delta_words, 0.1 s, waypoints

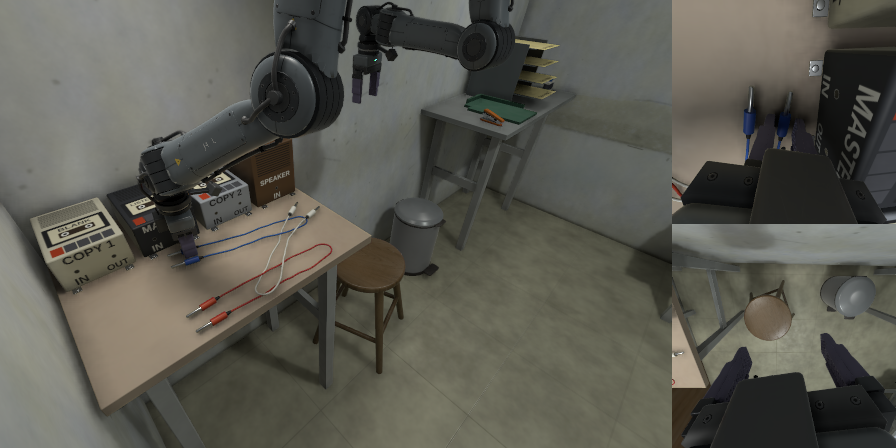R 103 314 1100, 0 100 0, 57 0 82, 94. L -332 519 576, -5 99 9, -51 -10 85, 25. Base. Camera 533, 2 61 79, 100 -3 0

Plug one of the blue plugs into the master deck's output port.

R right 0 L right 1 down 1 tipaway 0 close 25 B500500500
